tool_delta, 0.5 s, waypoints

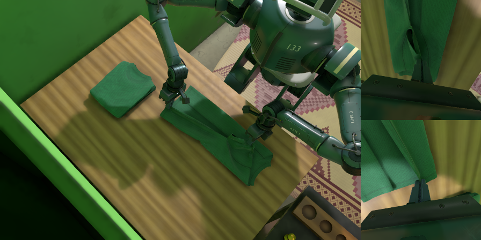R -13 1268 642, -16 97 -16, -68 -23 -70, 2. L 317 1233 466, -18 97 -18, 78 25 58, 2. Base. Camera 1304, 3 91 41, 100 -3 0

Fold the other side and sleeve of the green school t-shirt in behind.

R500511491506499500498 L496459467492501497499
